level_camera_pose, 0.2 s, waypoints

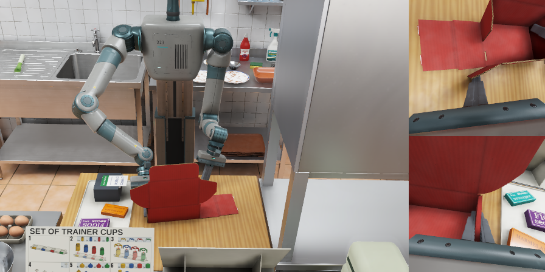R -201 1234 1351, 14 62 -77, -99 0 -17, 9. L 32 1239 1553, -25 91 -32, -93 -32 -17, 0. Base. Camera 1264, 2 53 85, 100 -3 0
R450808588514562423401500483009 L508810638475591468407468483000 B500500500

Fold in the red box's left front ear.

R450810588514559421402500482000 L513810629480593468405473483000
